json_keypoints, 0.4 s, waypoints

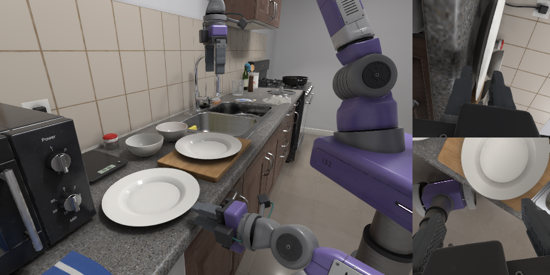R 381 -404 1258, 0 0 -100, 0 -100 0, 94. L 515 -113 946, 59 -78 -19, 12 -15 98, 24. Camera 609 294 1310, -25 -89 -37, -96 28 -1
{"right": {"points": [381.2, -404.2, 1378.3, 381.2, -347.2, 1258.3, 381.3, -461.2, 1258.3]}, "left": {"points": [444.3, -18.5, 969.5, 517.7, -116.0, 967.9, 512.4, -109.3, 924.9]}}

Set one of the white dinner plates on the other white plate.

{"right": {"points": [381.2, -404.2, 1378.4, 381.2, -347.2, 1258.4, 381.2, -461.2, 1258.3]}, "left": {"points": [476.1, -60.8, 963.8, 549.9, -157.9, 962.3, 544.7, -151.3, 919.3]}}
